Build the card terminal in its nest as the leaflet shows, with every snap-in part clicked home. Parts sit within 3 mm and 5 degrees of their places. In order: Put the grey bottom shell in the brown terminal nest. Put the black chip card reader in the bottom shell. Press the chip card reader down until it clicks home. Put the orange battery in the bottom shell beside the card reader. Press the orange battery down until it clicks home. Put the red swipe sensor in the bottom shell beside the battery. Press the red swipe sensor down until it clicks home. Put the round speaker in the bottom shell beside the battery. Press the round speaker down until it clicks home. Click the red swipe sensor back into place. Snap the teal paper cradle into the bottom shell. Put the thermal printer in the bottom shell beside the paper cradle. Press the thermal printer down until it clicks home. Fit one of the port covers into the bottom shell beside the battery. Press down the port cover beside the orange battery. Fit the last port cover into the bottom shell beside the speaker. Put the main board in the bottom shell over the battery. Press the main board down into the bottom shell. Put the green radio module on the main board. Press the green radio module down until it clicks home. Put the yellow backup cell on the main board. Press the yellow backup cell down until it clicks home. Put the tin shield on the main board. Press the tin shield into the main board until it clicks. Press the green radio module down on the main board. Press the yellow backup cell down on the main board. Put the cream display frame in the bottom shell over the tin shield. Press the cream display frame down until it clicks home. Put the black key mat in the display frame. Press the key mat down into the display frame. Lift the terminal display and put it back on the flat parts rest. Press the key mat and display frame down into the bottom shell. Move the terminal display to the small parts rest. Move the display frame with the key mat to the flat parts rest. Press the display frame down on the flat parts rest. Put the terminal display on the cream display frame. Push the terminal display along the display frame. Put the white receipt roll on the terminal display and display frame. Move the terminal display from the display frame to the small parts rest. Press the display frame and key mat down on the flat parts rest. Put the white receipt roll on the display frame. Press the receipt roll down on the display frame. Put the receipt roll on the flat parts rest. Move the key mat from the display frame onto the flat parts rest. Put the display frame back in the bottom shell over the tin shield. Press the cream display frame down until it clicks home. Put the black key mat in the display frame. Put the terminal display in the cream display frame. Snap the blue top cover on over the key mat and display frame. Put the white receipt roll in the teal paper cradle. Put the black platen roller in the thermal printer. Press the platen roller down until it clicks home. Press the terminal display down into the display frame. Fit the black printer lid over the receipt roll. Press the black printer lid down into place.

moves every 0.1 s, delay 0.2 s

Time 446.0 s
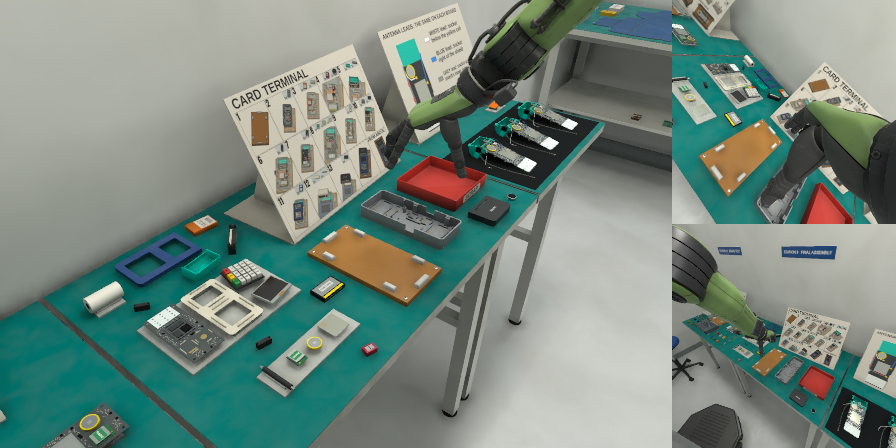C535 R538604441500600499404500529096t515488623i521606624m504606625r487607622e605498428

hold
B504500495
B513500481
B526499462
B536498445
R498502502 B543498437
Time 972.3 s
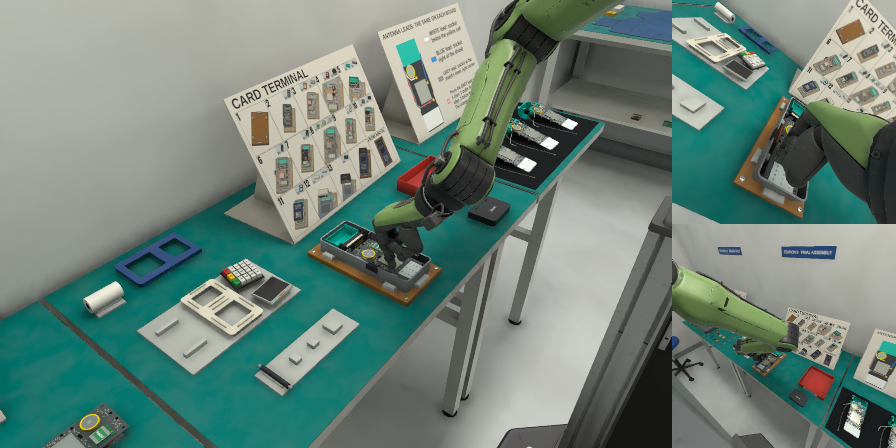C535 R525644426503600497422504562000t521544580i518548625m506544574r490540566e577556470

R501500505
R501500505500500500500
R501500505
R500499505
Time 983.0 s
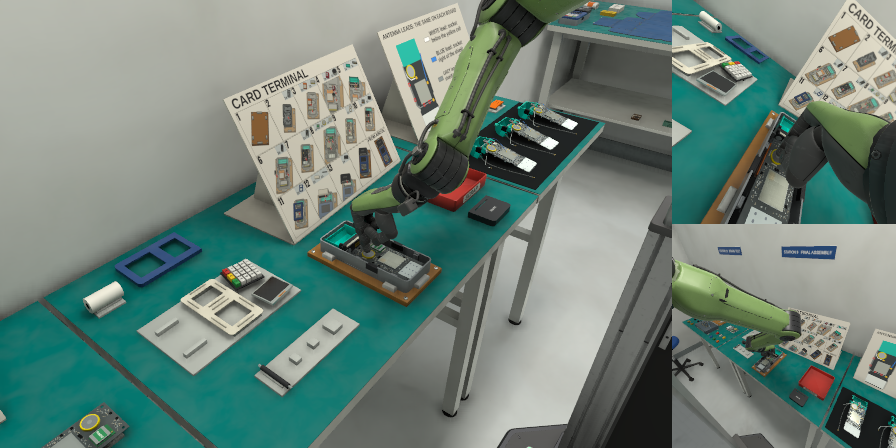C535 R515644437497600499421498561000t521544580i517548625m506544574r490540566e571549472

R501504499
R500500500500500500500
hold
hold
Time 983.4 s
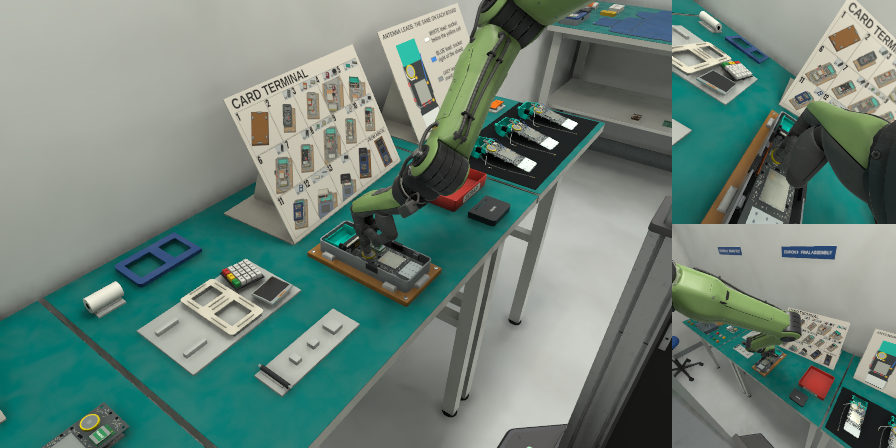C535 R515644437496600499421497561000t521544580i517548625m506544574r490540566e571550472

hold
hold
hold
R500496500i499499500e501496499
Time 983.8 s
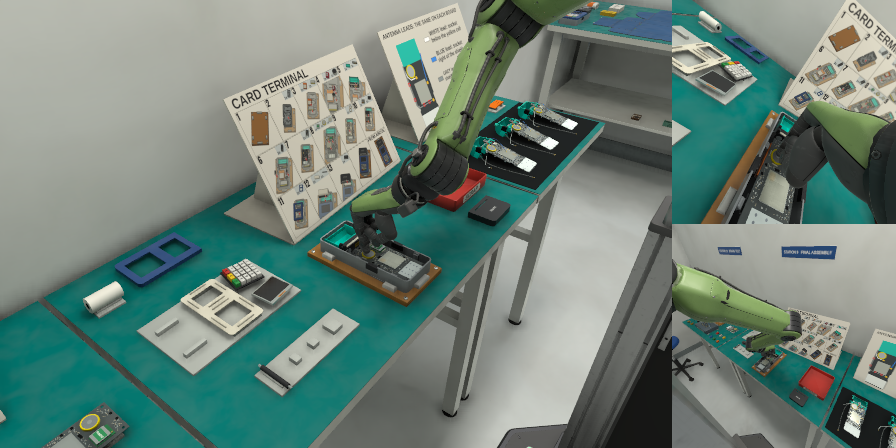C535 R515644437496600499421497561000t521544580i517548625m506544574r490540566e571550472

R500488500e501488499
R500481500e501481499
R500480499e501481499
R500485500e501485499
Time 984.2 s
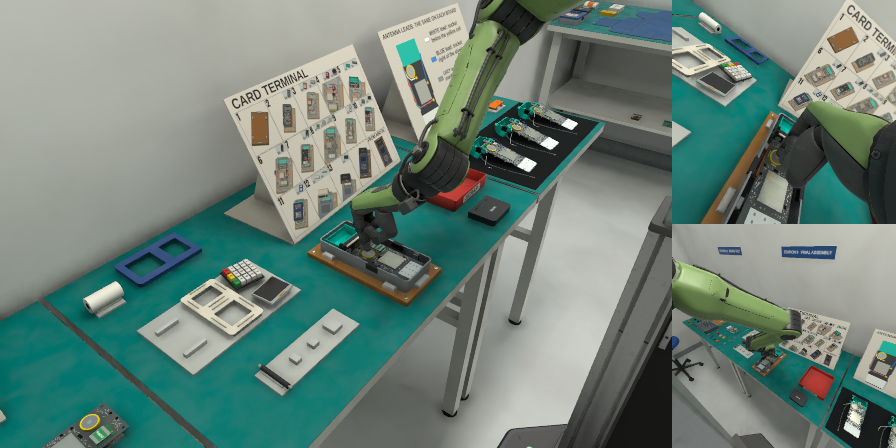C535 R515642437496600499421497561000t521544580i517548624m506544574r490540566e571548472

R500493500
hold
hold
hold
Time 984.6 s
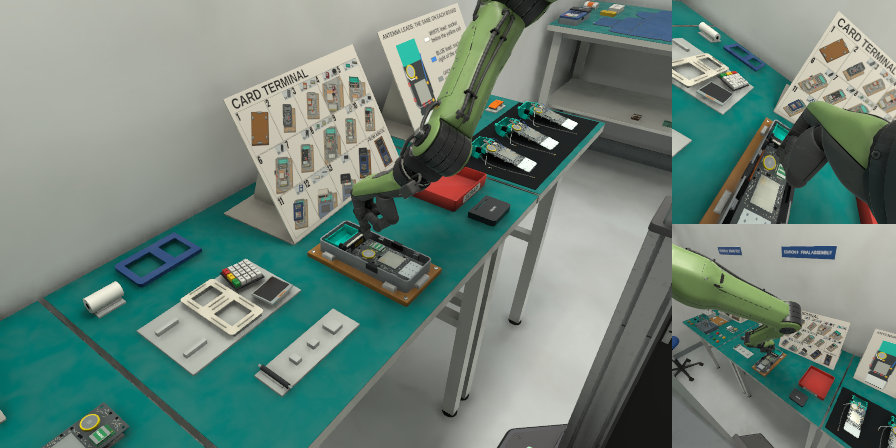C535 R515636437496600499421497561000t521544580i517548624m506544574r490540566e571542472

hold
Rt500500503i500504501m500500501
Rt499498517i499520504m499501513
Rt497481538i500537504m499513534
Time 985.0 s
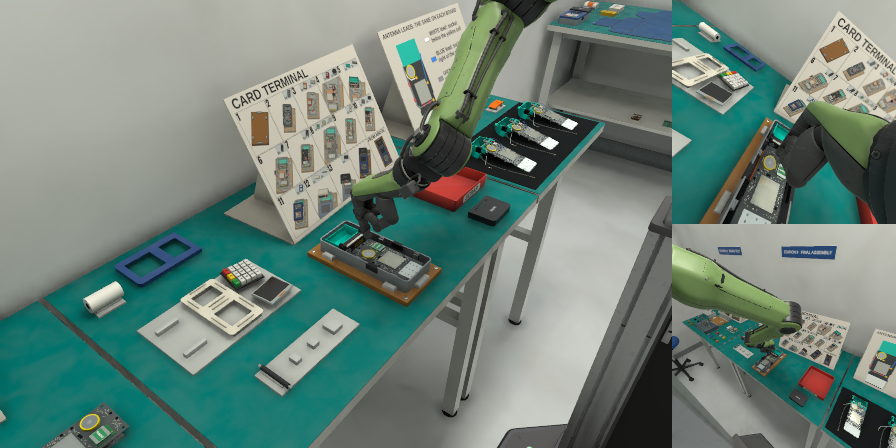C535 R515636437496600499421497561000t521544580i517548624m506544574r490540566e571542472

Rt495452539i503547499m499543546
Rt496448523i505532498m501553534
Rt498467505i503520496m501542514
Rt499486498i504509498m501524502
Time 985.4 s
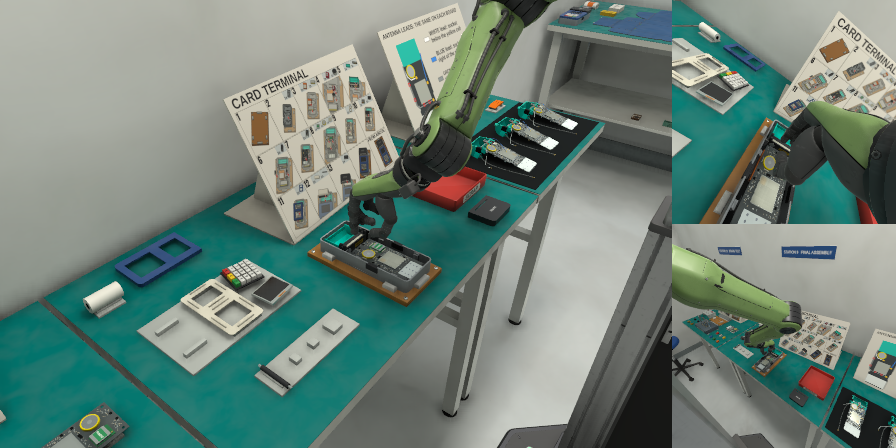C535 R515636437496600499421497561032t518525619i517585629m505559612r490540566e571542472

Rt499495498m501511499
hold
hold
Rt500499500m500501500
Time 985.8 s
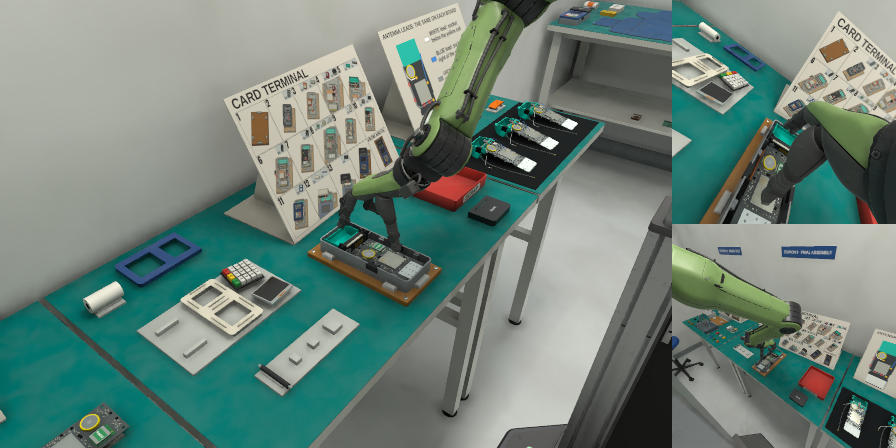C535 R515636437496600499421497561096t515490624i523604625m506604626r490540566e571542472

hold
R495500499t500506502i500495501m500494501
R486501498501500501500i500495500m500494500
R474503496501500502500t500508501i500491500m500488500
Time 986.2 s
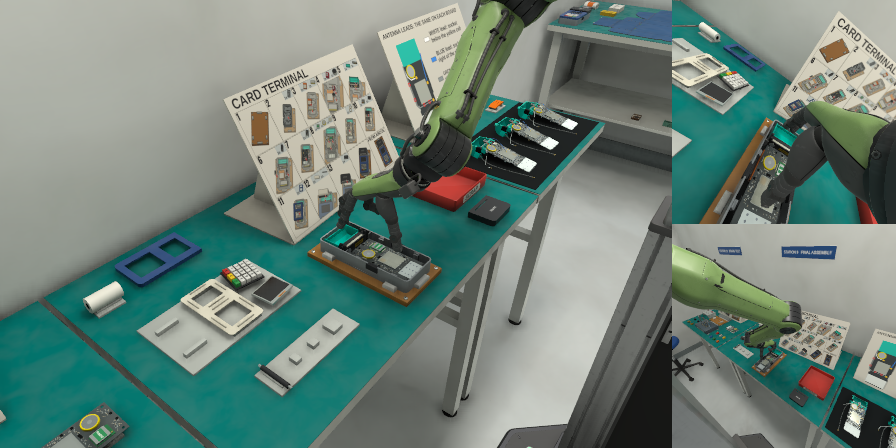C535 R515636437496600499421497561096t515488623i523604625m507606625r490540566e571542472

R462504494502500503500m500495500
R454504493502501503500t500511500i501496498m500491500
R450503492502501503500t500511500i501493499m500490500
R450500491502501502500t500511500i500490500m500488500
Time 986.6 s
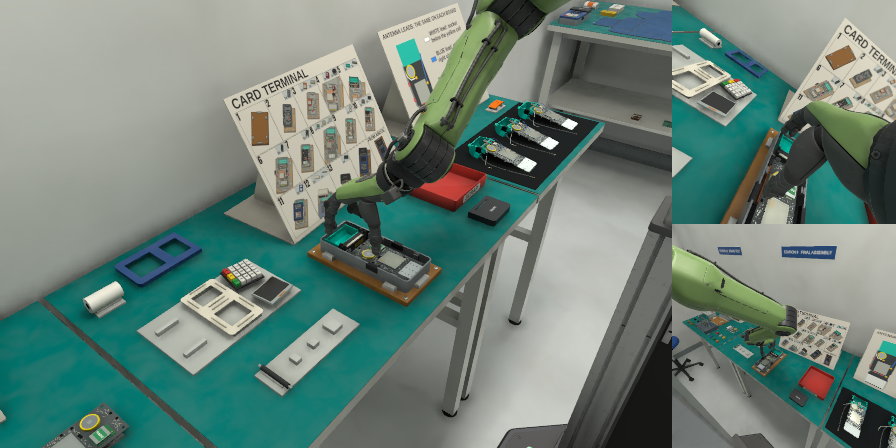C535 R505637436493600501421494561082t515497625i523592626m507596625r490540566e568546467

R450497490502501502500t500510500i500489500m500488500
R450495487501501501500t500510500i500489500m500488500
R452494484501502500500t500510500i500489500m500489500
R454493481500501499500t500509500i500495500m500495500
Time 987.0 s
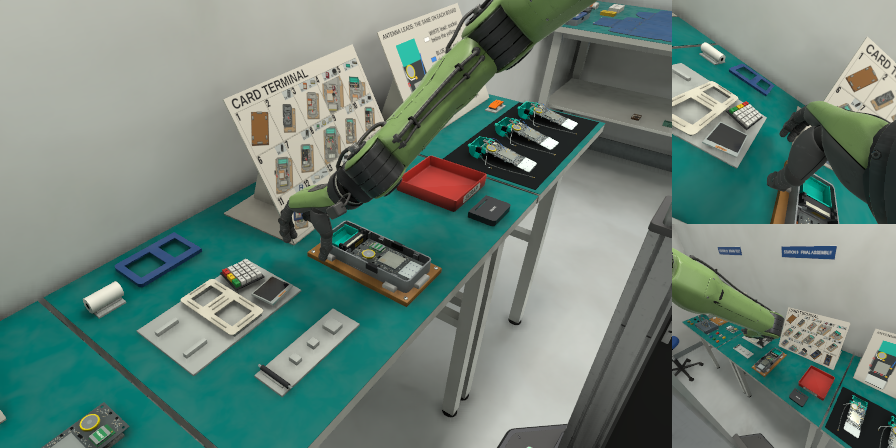C535 R484639432490599504422490562057t515510625i524582626m506582625r490540566e561555454

R455492479499501498500t500500499i500498500
R459491476498500497500t501509498i500493499m500494498r500500498
R462489472498499496500t500501500i500498500m500499500r500500499
R470489471497499495500t501511499i499494499m500495499r500500499
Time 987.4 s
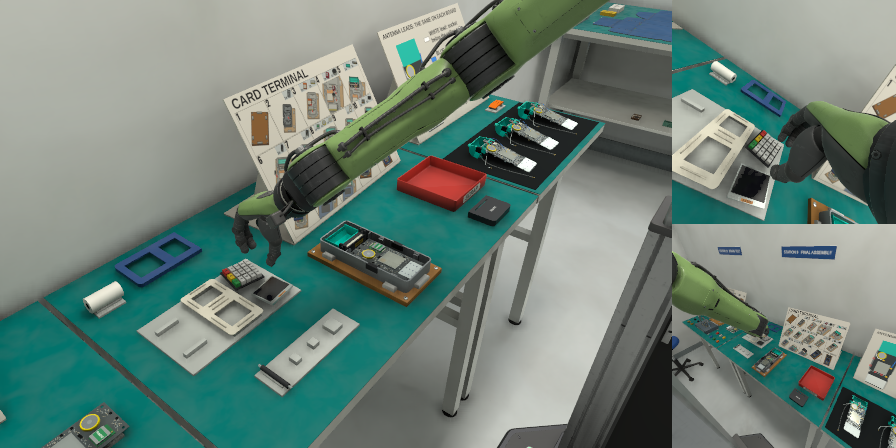C535 R465637424492600504423491563038t515520625i524573626m506573625r490540566e550558436

R478489475497499496500t500499501i500502500m500502501r500500501
R487492482498498497500
R495495492
hold
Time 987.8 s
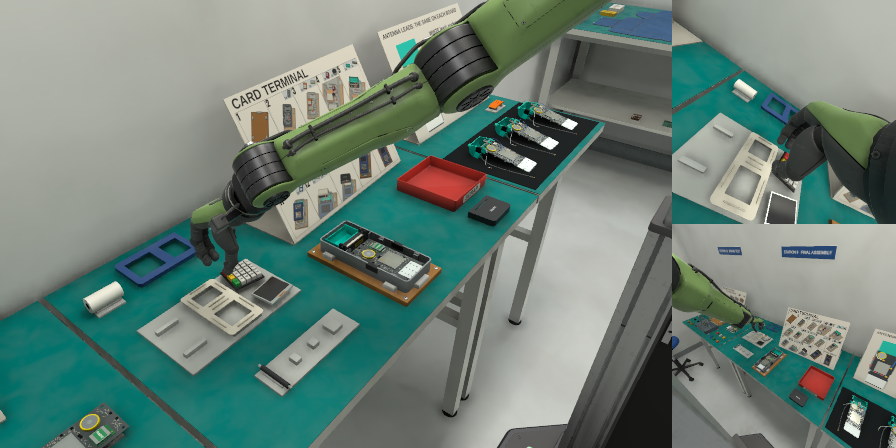C535 R452633412499600500422499562026t516527624i523568625m506569625r490540565e539554418

hold
hold
R500502500
R500508499e500508500
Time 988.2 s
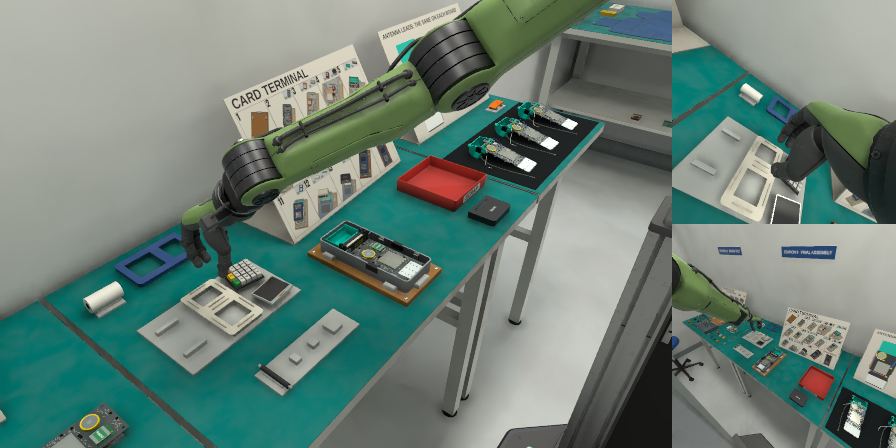C535 R451632409500600500421500561033t515523625i524571625m506571625r490540566e537553415

R500517499e500517500
R500523500e500523500
R499522500e500522500
R500516499e500517501
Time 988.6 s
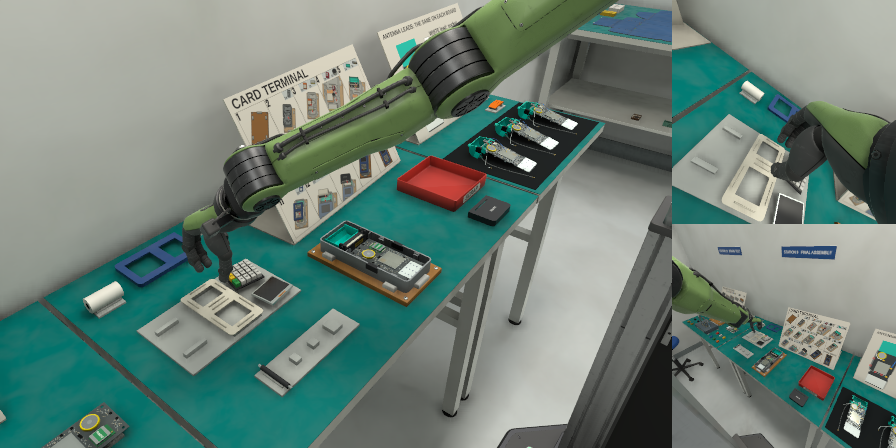C535 R451635409500600500421500561033t515523625i524571625m506571625r490540566e537556415

R500507499
hold
hold
hold
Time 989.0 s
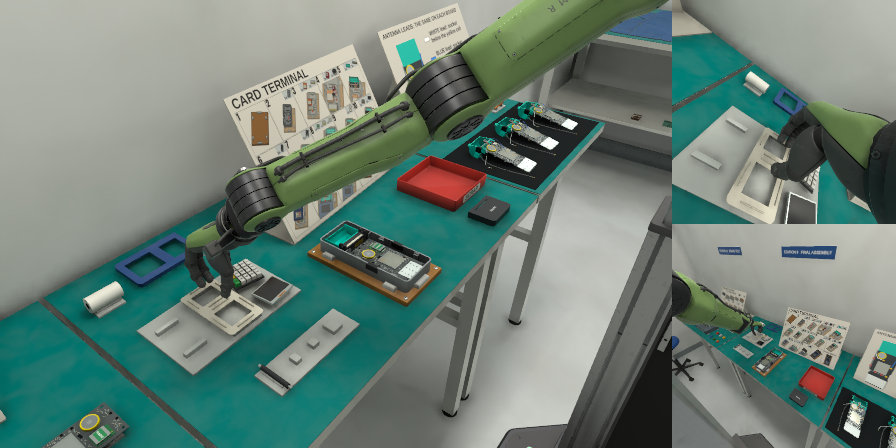C535 R451642409500600500421500561033t515523625i524571625m506571625r490540566e537563415

hold
R500499498
R500497497500501500500
R501497498
